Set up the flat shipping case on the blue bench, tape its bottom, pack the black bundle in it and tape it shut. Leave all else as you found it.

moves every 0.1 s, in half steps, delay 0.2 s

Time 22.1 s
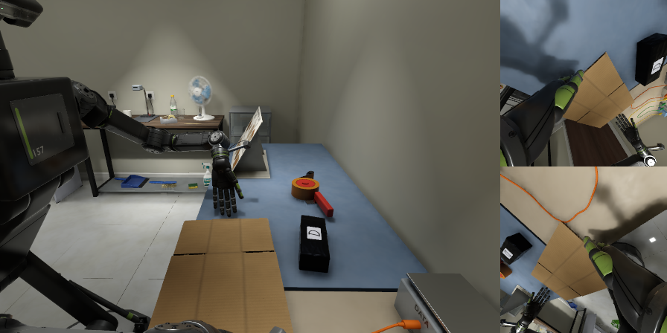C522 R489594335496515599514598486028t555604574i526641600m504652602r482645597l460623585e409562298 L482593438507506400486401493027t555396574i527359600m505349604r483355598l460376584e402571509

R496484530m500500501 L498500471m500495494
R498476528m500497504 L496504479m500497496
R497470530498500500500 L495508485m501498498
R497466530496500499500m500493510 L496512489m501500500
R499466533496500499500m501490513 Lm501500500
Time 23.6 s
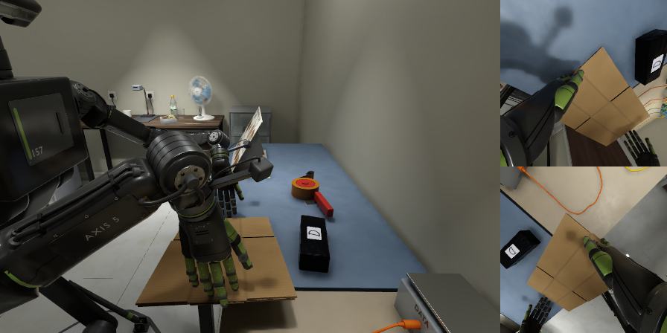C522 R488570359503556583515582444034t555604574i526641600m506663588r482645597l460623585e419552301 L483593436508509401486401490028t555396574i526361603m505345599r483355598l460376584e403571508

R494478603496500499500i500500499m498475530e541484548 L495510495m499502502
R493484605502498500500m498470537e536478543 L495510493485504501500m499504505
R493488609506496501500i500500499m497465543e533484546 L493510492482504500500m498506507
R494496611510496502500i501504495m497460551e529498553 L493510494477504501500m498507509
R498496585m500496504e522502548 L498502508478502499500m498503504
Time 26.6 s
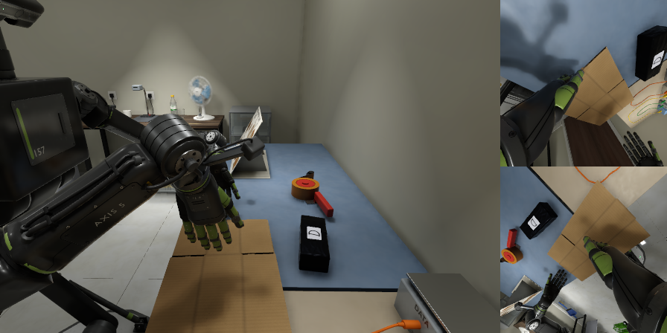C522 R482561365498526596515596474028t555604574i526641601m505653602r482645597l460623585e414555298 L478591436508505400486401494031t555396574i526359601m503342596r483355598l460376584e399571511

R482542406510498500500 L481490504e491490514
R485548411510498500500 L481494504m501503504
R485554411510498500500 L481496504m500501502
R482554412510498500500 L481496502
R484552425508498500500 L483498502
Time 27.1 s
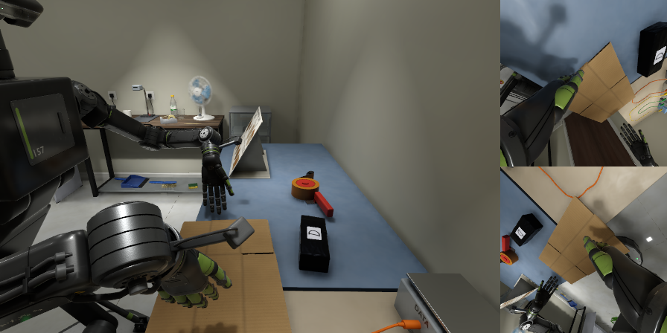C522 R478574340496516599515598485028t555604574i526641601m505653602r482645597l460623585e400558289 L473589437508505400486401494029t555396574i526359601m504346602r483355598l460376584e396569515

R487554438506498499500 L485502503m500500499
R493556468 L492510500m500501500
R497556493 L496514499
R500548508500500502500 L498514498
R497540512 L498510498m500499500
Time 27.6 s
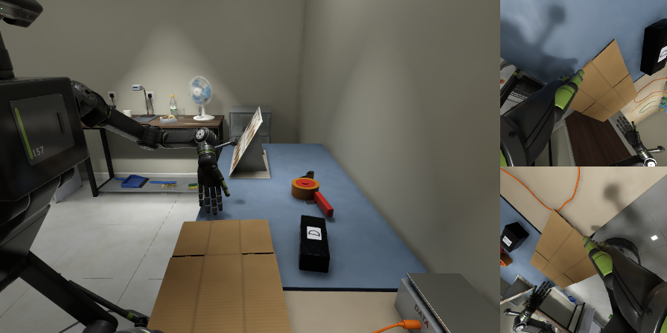C522 R475589326495511599515598490028t555604574i527641600m505653602r482645597l460623585e397561288 L471591437508505400486401494028t555396574i526359600m504347602r483355598l460376584e393570516

R497534514 L499508496
R497528514 L499506496
R498516510 Lm500500499
Lm500498498
Lm500499498
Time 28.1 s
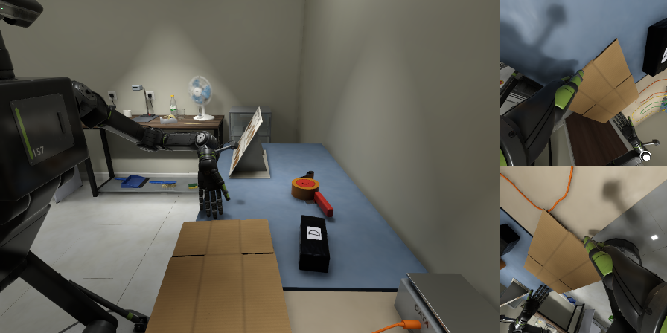C522 R475598329494511599514598490029t555604574i527641600m505653602r482645597l460623585e397564291 L471593436508506400486401493028t555396574i526359600m504347603r483355598l460376584e394571515

hold
Lm500499498
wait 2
R498496500 Lm500499499
Lm500498498
hold
Lm499499499
Lm499499498
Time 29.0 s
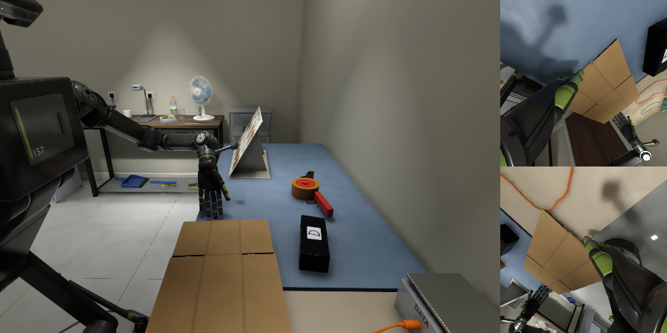C522 R475598329494511599514598490029t555604574i527641600m505653602r482645597l460623585e397564291 L471593436508506400486401493028t555396574i526359600m505347602r483355598l460376584e394571515

R496498507 L498500498m499498498
R496498520 L498500491m499499499
R496498528 L497500485
R497498530 L498502479m500498498
R496494526 L500502482
R497488522 L499502485
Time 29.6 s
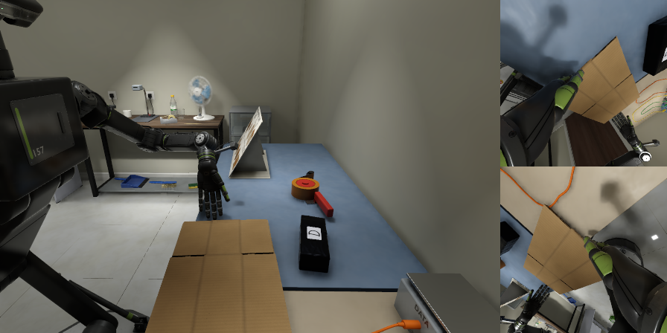C522 R475598334494511599514598490029t555604574i527641600m505653602r482645597l460623585e396566291 L471593433507506400486401493028t555396574i526359600m504348603r483355598l460376584e395572513

R497480522498500500500i500501499 L499504485
R497474522 L499506487496500501500
R497470522500500500500i500496503e500488492
R497470522498500500500i500496503 L496508489
R497470524498498500500i500495505m500497503
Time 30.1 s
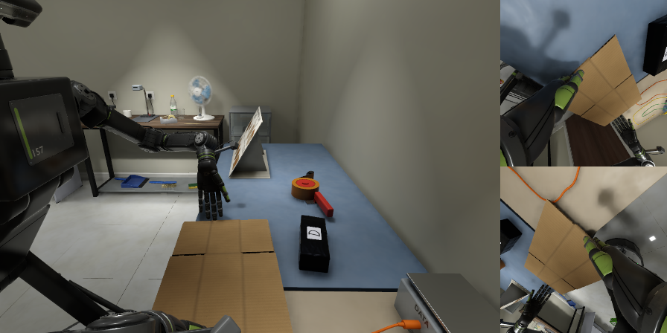C522 R475593338496515599515598486033t555604574i527648592m505655599r482646596l460623585e395564289 L471593432508509401487401490029t555396574i526359600m503346601r483355598l460376584e396571513

R496470526498498500500i500494507m500497504r500498502
R498470528498500500500i500492509 Lm501500500
R497470530498500500500m499497504r500498503 Lm502501500
R497470532498498500500i499491510m499496505r500498503 Lm502501501
R497472534498498500500i499493509r500497503 L497508493
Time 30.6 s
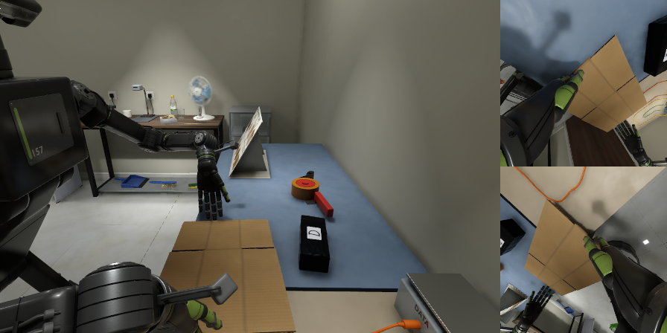C522 R475586341498524597515596477033t555604574i527647591m505656599r482646596l460623585e396560288 L471593431508510401487401489029t555396574i526359600m504346600r483355598l460376584e397571513

R496478530500498500500i499492510m500495505r500497504
R496488526i500492511 Lm502501502
Ri500490512m500495506
Rm500495506
Ri500491511
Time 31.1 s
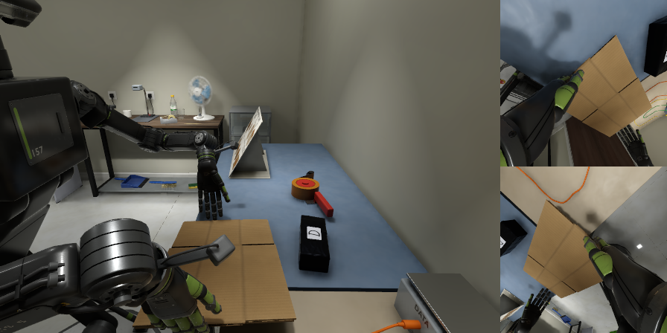C522 R474583343498531595516594470032t555604574i527647592m504654601r482646597l460623585e397558287 L471593431508510401487401489029t555396574i526359600m504346601r483355598l460376584e397571513

R496496528508498502500i499491511 Li500500499
R497490540500500502500i499490512
R497488551494500501500 Li500500499
R496488556494498499500r500497502 L496508491i501496495
R495488558496498499500i499489513m499495506
R495490560496498501500i499488513r501496503
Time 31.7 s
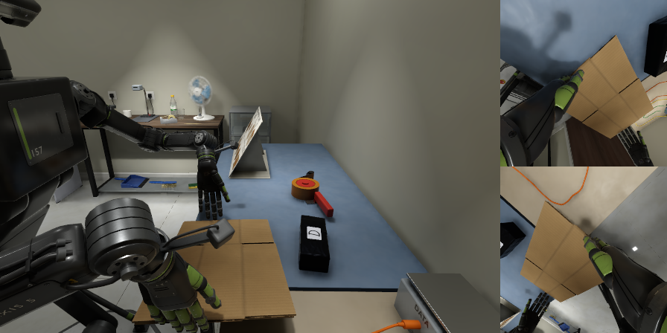C522 R475581346501540592515590460032t555604574i527647592m505654601r482646596l460623585e400557288 L471593432509510401487402489028t555396574i526361603m505345600r483355598l460376584e397571513

R496492554500498502500i500487514m499494507r500496503 Lm501504504
Ri500487514r500495504 Li500497496m500505505
R497502534514496501500i500486514r500497501 Lm499506506
Ri499485515m500493507r500497502 Lm498506507
Ri499484516r500498500 Lm498506508
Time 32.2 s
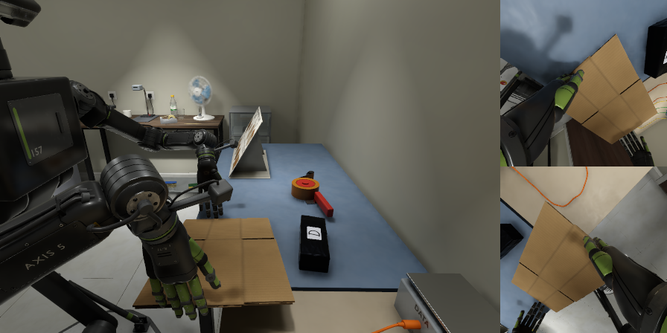C522 R474579351502552586515584449032t555604574i527647593m504655601r482646596l460623585e404556290 L471593432509512401487402487030t555396574i526360601m507344598r483355598l460376584e397570513

R497500534514496501500m499493508r500500499 Lm498506508
R497494542510496500500i499483516m499493508r500501498 L496510483m497508510
R495492550508496502500i499482517r500502497 Lm497506507
R496492554508496502500i499482517r500497503 Lm497507508
R495492558508496502500i499481518m499490511 Lm497507509
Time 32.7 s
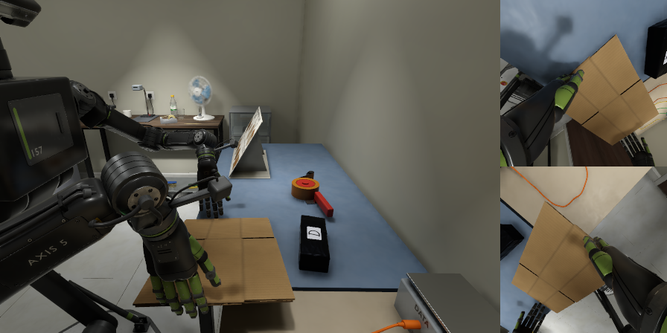C522 R474578353504554584515583446033t555604574i527648591m505655599r482646594l460623585e406555291 L472593432509513401486402486030t555396574i526360601m506344598r483355598l460376584e397570513

R495492560508494502500i499480520r500498503 Lm497507508
R493496558512494503500i499479521r500498504 L494510482m497509510
R495502552516494501500i499478522m499488513 Lm497510512
Lm497510511
Ri499477522m499488514r500497504 Lm497511513
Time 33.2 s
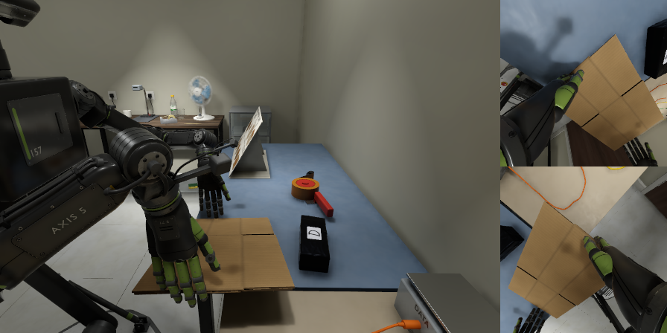C522 R474575357505561579514578439034t555604574i527648590m505657598r482648593l460623585e411554294 L472592432509514401486402485030t555396574i526360601m505342596r483355598l460376584e397570513

Ri499477522m498488513r500497505 Lm496512514
Ri498476523m498486514r500496505 Lm496513515
R495506540i498476523m498487513r500494507 L493514484473506502500m496515516
R496502544522492503500i498475523m499487513 L493514496467506501500m496516517
R496500548i498473523r500495506 L491514504463506500500m496516517
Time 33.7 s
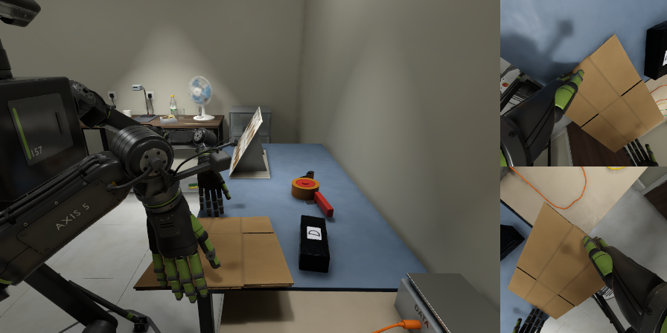C522 R474575357505562579514577438032t555604574i527647593m504654601r482646596l460623585e411554294 L472592433509515402486402484031t555396574i526359601m505341595r483355598l460376584e397570514

R495502550 L491512504461506502500m496515516
R493502550i498473523 L491512504461508502500m496515515
R494502548r500496504 L491512504461508502500m496516516
R496502548524492503500r500497503 L491510502461506502500m495516515
R496502548i499473521m499491509r500497503 L491508502463506502500m495515515
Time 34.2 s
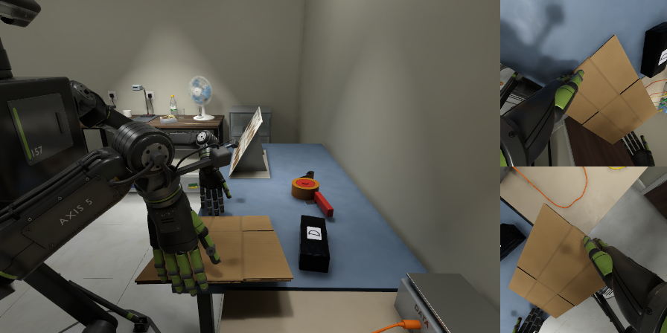C522 R474573359505561579515578439030t555604574i527645595m504652603r482644598l460623585e412553295 L471593440507502400485401497029t555396574i526359601m505346601r483355598l460376584e392571515

R494502546 L491506496467506501500
R493504543i498473522
Rt501499501i498479513r500502498 L492502482477504501500m496514512
Ri497483511m500499501r500503497 L493502478m497513511
Rt499500502i497486509m500502499r500503497
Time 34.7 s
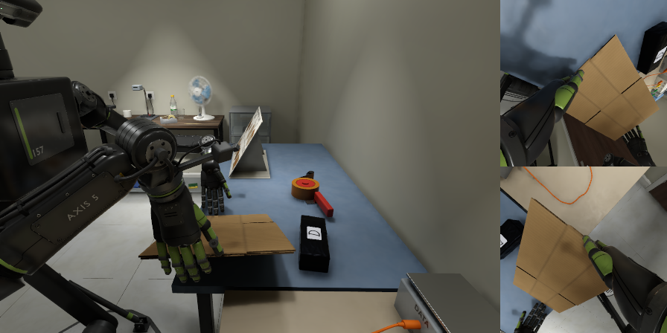C522 R474572362505558581515580442020t558603573i527632607m504644611r482641601l460623585e412554295 L471593445506492401484402507027t555396574i526359601m503350606r483355598l460376584e390573515

Ri497489508m500503498 Lm497512510
R492506517516494503500t497500502i497493506m500504497 L492500482m497511509
R493504496521492505500t494501502m501503496 L492498488485502501500m498510509
R496510481525492506500t494501502i497495505m501504496 L492496490489502502500m497508507
R498518471526494504500i498496504m501503496 L492496490493500503500
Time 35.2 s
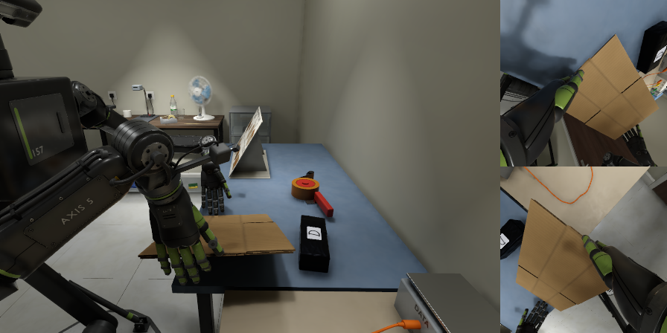C522 R474572361504555584516582446021t558603574i526630609m503648608r482645598l460623585e409555293 L471593445505491401484402508026t555396574i526359601m504351606r483355598l460376584e389573515

R497528469524494503500i499499502m500504496 L494496489498500502500
R497538469524496503500t495502500i500501500m500502497 L496496489502500500500m500505505
R498544471524496503500t498501500i501504497 L498494489504498501500m501503503
R500546473524496503500t502500499i501505496 L498494489506498501500m502502502
R499546475522496501500i501505495 L500496490508498500500m502500500
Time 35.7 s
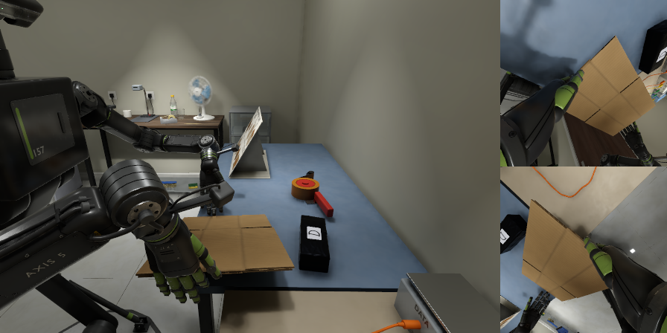C522 R474579353499536593516592464022t553604576i524631610m504652604r482645598l460623585e400559289 L470593444506495400486401504024t555396574i526359601m501355610r483355598l460376584e390572516

R499546477522498501500i501505496 L500498490510498500500m502499498
R499540477520498500500i501504496 L498498489510498500500m502497497
R499532477516498501500i501503497 L498500491510498500500m501493493
R501520478510498500500i501503497 L499500494508500500500m500495495
R500506480506500499500i501502497 L499500496504500501500m500496496
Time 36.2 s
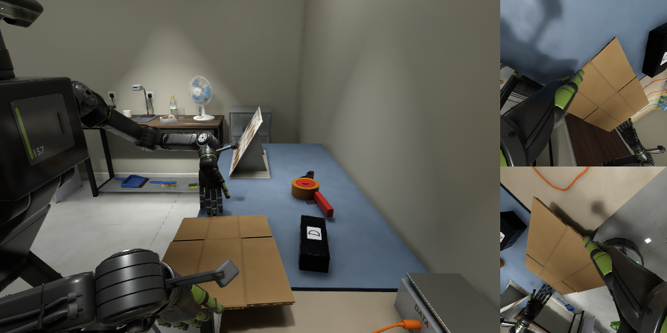C522 R474590347496517599515598484026t555604575i526639602m504651606r482645598l460623585e396565290 L470593441508504400486401495025t555396574i526359600m504353608r483355598l460376584e392570516

R498500481 L498498498504500501500m500497496
R498498481502500500500i501502497 L497498497m500496496
R500496480 L498500498502498498500m500496496
R500496480i500504494 L498500498504498501500m500497496
R500496480i500504495m500501498 L498500500510498502500
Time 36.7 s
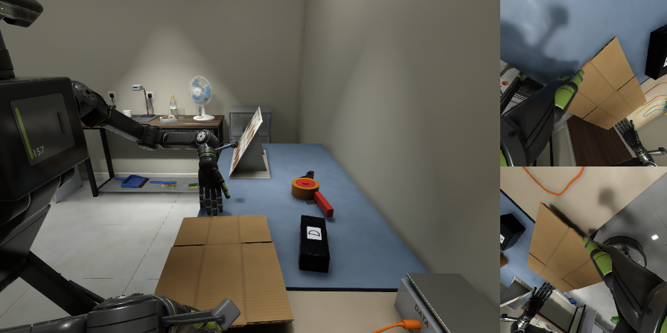C522 R474592341495512599515598489027t555604575i527641600m504651606r482645598l460623585e395565290 L471593439508508401486401491028t555396574i526359600m504348604r483355598l460376584e393570516

R501496478496500499500i500503496m500503496 L500496500516498501500m500496496
R510494482m500503496 L507496497520498500500m500497497
R527494490 L520498494522496501500m500498497
R540496496498500500500 L532500493522496501500m499500500
R547498500 L537500492520496500500m500501501
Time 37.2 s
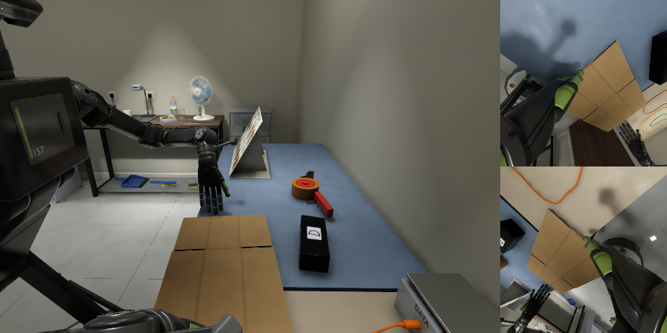C522 R477592335495513599515598488027t555604575i527642599m504650606r482645598l460623585e399563291 L472594439510522403488403477029t555396574i526359600m505345600r483355598l460376584e398567515

R534498503 L526500493514498501500m500502502
R514496503 L509498498
L498496500
L496496501500500498500
hold
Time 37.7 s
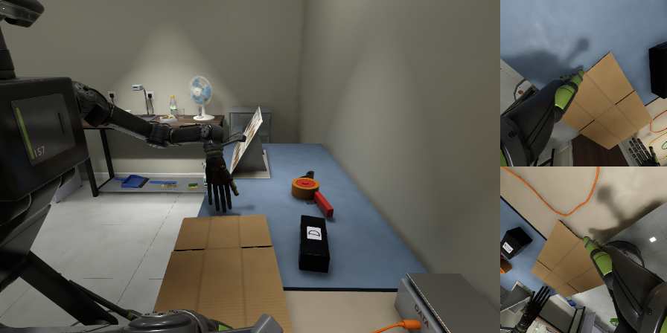C522 R485592335495514599515598487027t555604575i527642600m504650606r482645598l460623585e406562295 L479594437511534407490407465028t555396574i526359600m504347602r483355598l460376584e405566511

hold
hold
hold
L500500500
hold
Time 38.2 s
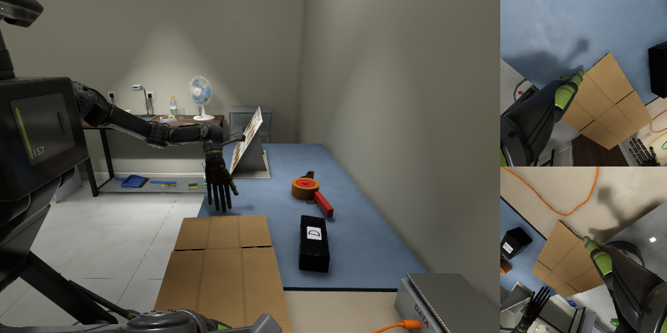C522 R485592335495514599515598487027t555604575i527642600m504650606r482645598l460623585e406562295 L479594437511534407489407465028t555396574i526359600m504347602r483355598l460376584e405566511

hold
R497498503 L498498500
R497502512 L495500495
R495506521 L492504490500498500500
R494506527500498500500 L493506486
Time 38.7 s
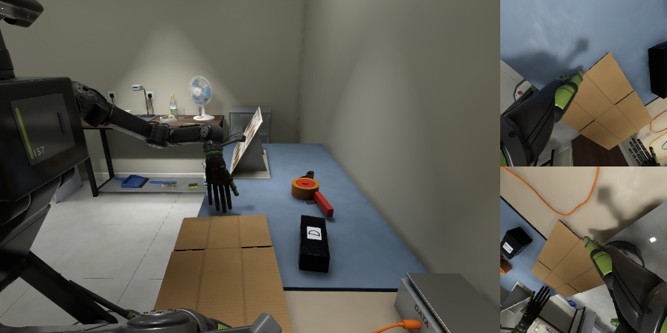C522 R485592336495514599515598487027t555604575i527642600m504650606r482645598l460623585e406562295 L479595436511534407489407465028t555396574i526359600m504347602r483355598l460376584e405566511

R496502528502498500500 L495504485
R498500528 L498502483
R496498526502500500500 L500502484498500500500
R496496520502500500500 L497500493490500500500m499500501
R498496518504498501500m500502497 L495498503480502500500
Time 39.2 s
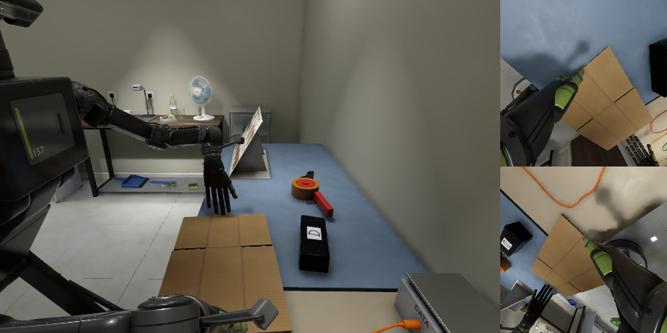C522 R484593343494513599515598488028t555604575i527642600m504652604r482645598l460623585e406564297 L478596433512535407489407464029t555396574i526359600m504345600r483355598l460376584e406567509

R499494516506498501500 L495498513471506500500m500502503
R497494514508498500500 L494500517466506499500m499503504
R497494514m500496503 L494502519462506498500i500500499m499504505
R497492514510500500500m500496504 L494504519462506498500
R499490514512498501500m500495504 L494506519460506497500i500500499m500505506
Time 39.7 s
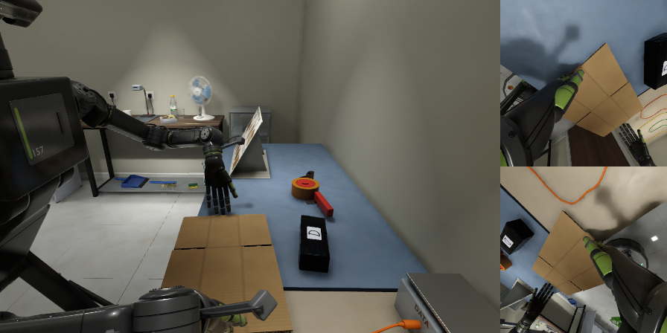C522 R484592344494513599515598488030t555604575i527642600m504657598r482645598l460623585e406565297 L478593437510516402487402483030t555396574i526359601m504343598r483355598l460376584e400569512

R499490516 L494506517458506497500i501496495m500505506
R498488518510498502500m500494505 L495508515460506497500m500506507
R496486518m500492509 L495508511462506498500m500506507
R495482521m500488513 L494506501467504499500m501506507
R496478528506500499500m500486517 L493504492476504499500i500497496m501506506
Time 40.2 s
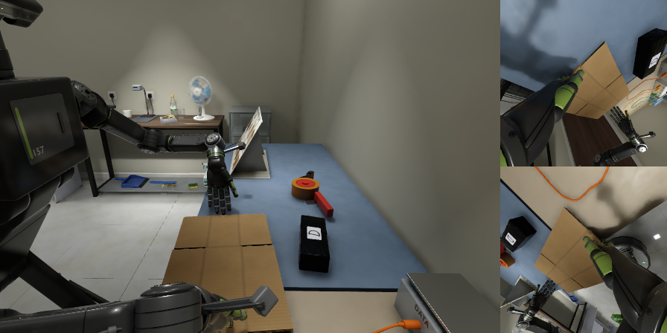C522 R484590346494510599514599491033t555604575i527642600m504662588r482645598l460623585e406565297 L477592445507490401485402509028t555396574i527360601m503346601r483355598l460376584e395573512

R495476532502500498500 L495504487484504499500
R494474536498500500500m500481523 L496504483488502499500
R494474538498500500500m500482523 L494504480490502500500e500508492
R496476538500498500500m500478527 L495504478492502500500m501506507
R497484532504498499500m500479526 Lm500506507
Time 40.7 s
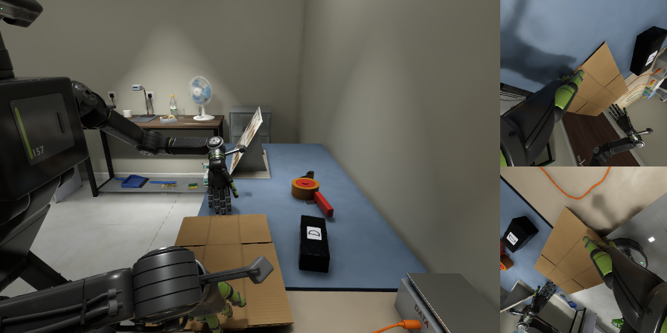C522 R484585350496519598515597481034t555604575i527642600m505663585r482645598l460623585e406563296 L477593446506487401485402512028t555396574i526360601m504347602r483355598l460376584e395573512

R497492524510498500500m500476529
R495496521m500476529 L494502482486502499500
Rm500498503 Lm501500500
Rm500510492 Lm500496496
Rm500510490 Lm500497497
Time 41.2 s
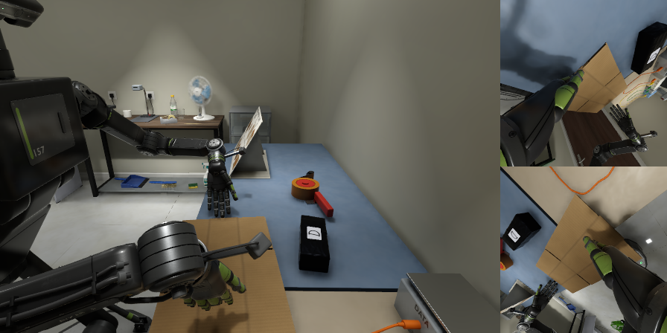C522 R484583354495519598515597482023t555604575i527642600m505642612r482645598l460623585e407563297 L477593443505485401485402514026t555396574i526360601m504352608r483355598l460376584e394574511

Rm500505494 L498498500m500497497
R498498498 Lm500497497
L498498500m500497497
Lm500498497
Lm499500499
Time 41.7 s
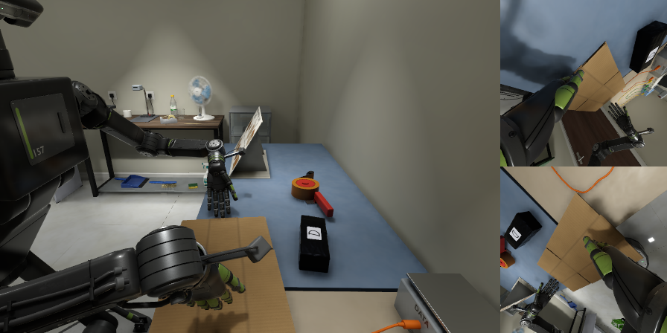C522 R484583354495517598515597484028t555604575i527642600m505653602r482645598l460623585e407563297 L477593443505483402485402516028t555396574i526360601m505348604r483355598l460376584e394575511

Lm499499498
Lm499497496
R493498484 L495494497506498501500
R488498454500498500500 L490490492516496501500
R484498435e483482474 L485488486524494501500
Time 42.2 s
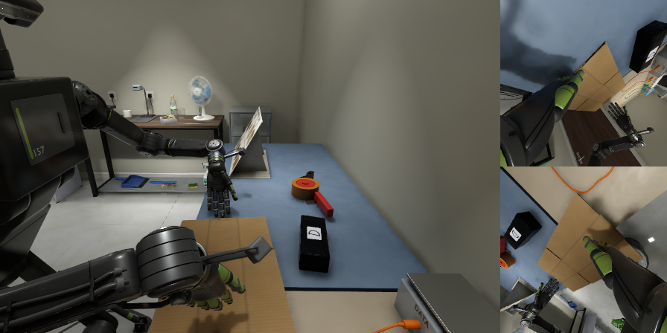C522 R483583353495517598515597484028t555604575i527642600m505653602r482645598l460623585e406563296 L476593443506485401485402514028t555396574i526359601m504347602r483355598l460376584e394574511

R480500432498498500500 L483488482528494502500
R478508444 L484492480530496503500m500501501
R475516458496500499500 L483498476532496503500m500502502
R473524472496500501500 L485504476534494503500
R478528479494500499500 L489506475532494503500
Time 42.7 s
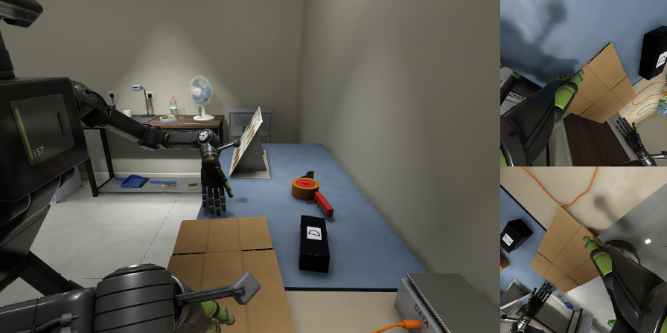C522 R478585337494519598516597482028t555604575i527642600m505653602r482645598l460623585e400560289 L473592438510511401487402488028t555396574i526359601m504346601r483355598l460376584e395569516

R484534490494500499500 L493508476528496502500
R492540500494500501500 L497510475526496502500
R498544508494502501500 L501510478522496501500
R500542510494502499500 L502506482516498501500
R498540510494500499500 L501504488512498501500
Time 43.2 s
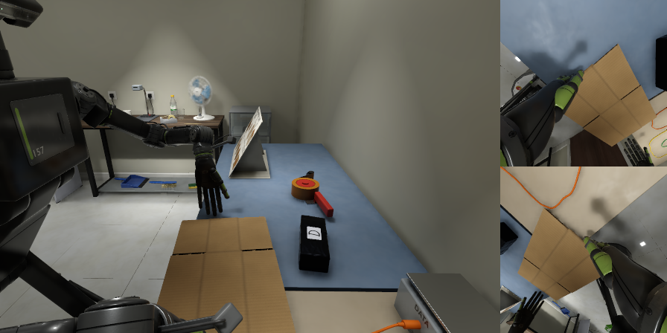C522 R475596334495524597515596477028t555604575i527642600m505653602r482645598l460623585e396562289 L472596431514536408490408462028t555396574i526359601m504347601r483355598l460376584e403567512

R496538509494500499500 L500504490510498500500
R496528507 L500502492506500499500
hold
hold
Lm500499500
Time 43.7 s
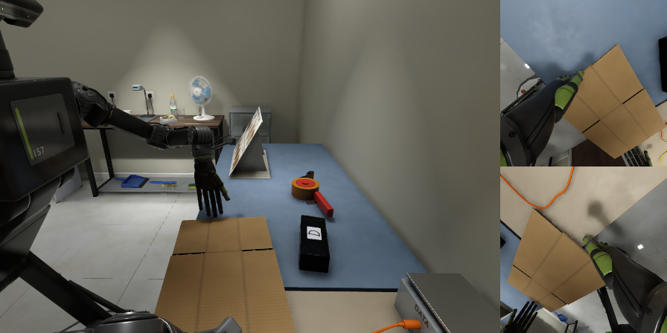C522 R475605336495527596516595474028t555604575i527642600m505653602r482645598l460623585e395565290 L472597428514544411491411455028t555396574i526359601m504347601r483355598l460376584e406567509

Lm500500501
hold
R500498502
R499498504 L497500503m501500500
hold
L498500502
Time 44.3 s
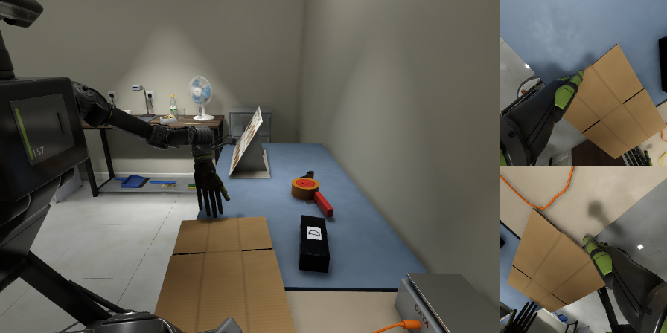C522 R475605336495527596516595474028t555604575i527642600m505653602r482645598l460623585e395565290 L472597428514544411491411455028t555396574i526359600m504347603r483355598l460376584e406567509

Lm500499499
Lm500499498
R499498504
R497498512 L498500498
R497496522 L499500494m500499499
R496498526 L498500489
R496498526 L498502489
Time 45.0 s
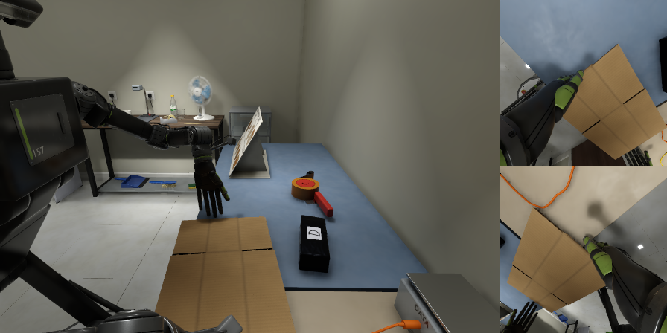C522 R475605338495527596516595474028t555604575i527642600m505653602r482645598l460623585e396565291 L472597428514544411491411455028t555396574i526359600m504347601r483355598l460376584e407567509

R496496526 L498500489494500501500m500500501
R496494526 L497498493490502500500
R496490520498502502500i500502498 L498498502482504498500m500502503
R497486514494502501500i500502497 L495496513474504498500m500502502
R497484512494500499500 L492496519467504499500m501503504
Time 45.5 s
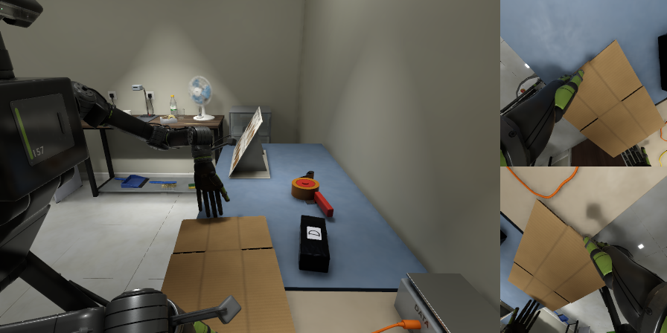C522 R474604344495528596516595473029t555604575i527643598m505653602r482645598l460623585e396566291 L472597426514542410491410457030t555396574i526359600m504343597r483355598l460376584e406567509

R499484512494500499500i500501498 L494498519466504499500
R500486510494500499500i501501498 L494500517464506496500m499504505
R499486512492500498500 L494502517464506496500m499505505
R499488512492500500500i501501498 L494506517464506498500m500505506
R499490512492500500500i501500499 L495506515462506498500m500506507
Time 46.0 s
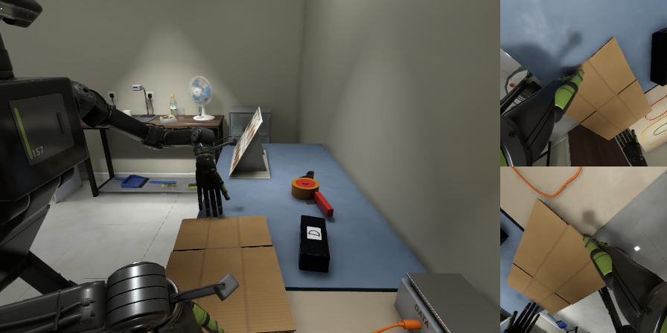C522 R474601346497534594516593467030t555604575i526644597m505653602r482645598l460623585e397565291 L471593432512520403488403478030t555396574i526359600m504343597r483355598l460376584e397569514

R497492514492500498500i501500498 L495506515462504498500m500506506
R497490514492502498500i500500498 L495508515462504498500m500506506
R499490516492502500500i500500498 L493506513462506496500
R499490516492500500500i500500498 L493502513462506496500m499506506
R496488520492498498500i501500498 L493502513464506496500
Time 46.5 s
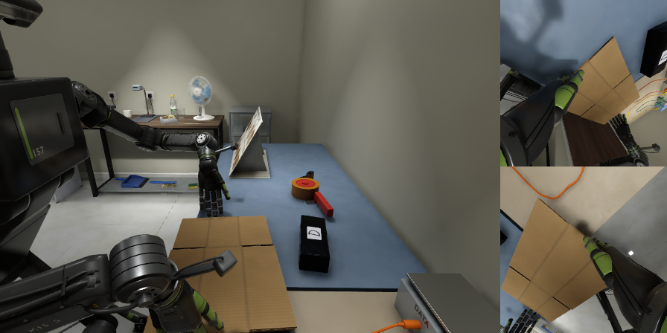C522 R474599348499544590516589457031t555604575i527646593m505653602r482645598l460623585e398563290 L471593440509496400486401503028t555396574i527359600m505348603r483355598l460376584e390572515

R495486521492500498500i501500497l500499501 L495502513464504496500
R495482523494500499500i501500497l500499502 L495500511466504497500
R497482524496500499500m500500501l500498502 L496500509472504498500m499504505
R498488520498500500500i499497504l500497504 L495498503480504498500
Ri499496507 L495498495
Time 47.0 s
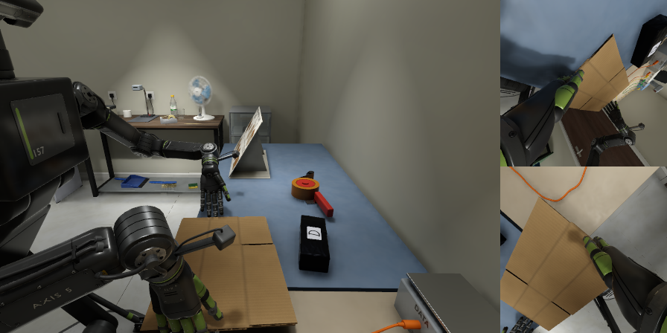C522 R474596351500553585517584448032t555604575i528647590m504654601r482647596l460626581e401561291 L470594446505473404484405526027t555396574i527359600m505349603r483355598l460376584e388577512

R497498514m500498502l500496505 Lm498503504
Ri500498504m500498502r501498502l501496506
R497496516i500497505m500498502r501498502l501495506 Lm498502503
R496492526m500497503l501494507 L496498489m498502502
R496486536m500497503 L497498487
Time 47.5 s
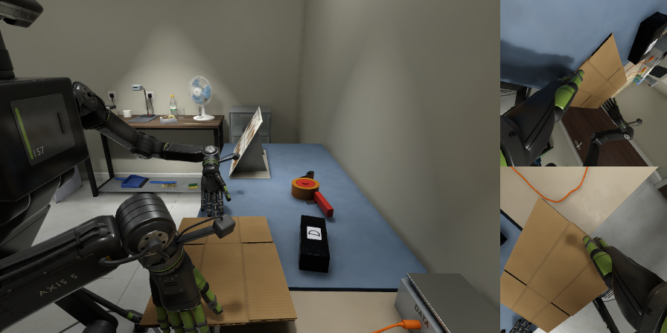C522 R474595351500555583517582445032t555604575i527647592m504655600r482646597l460626582e401561291 L470594447504470405483406529028t555396574i527359600m505348604r483355598l460376584e387578512

R496484546504500501500m501498503r500499501l501493507 L497500485m498503503
R496486548m501497503 L496500483489502502500m498502502
R496492544i499493509m501497503l501493508 Li500500499
Ri499493508l501494507
Ri499493509l501494507 Li500500499
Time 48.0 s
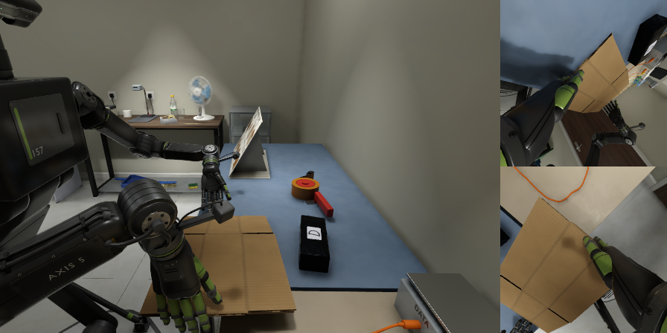C522 R474591356501557582517581443031t555604575i527648592m504652603r482644598l460623584e405561293 L470593447505471404483405528028t555396574i527359600m505347602r483355598l460376584e388577512

Ri499492509m501501500r500501499 Li500496495
R495502521m500502499
R496498530i499491510m500502498l500495505 L496502483
R493492539l500496504 L494502480
R494488548i500493507 L495502478
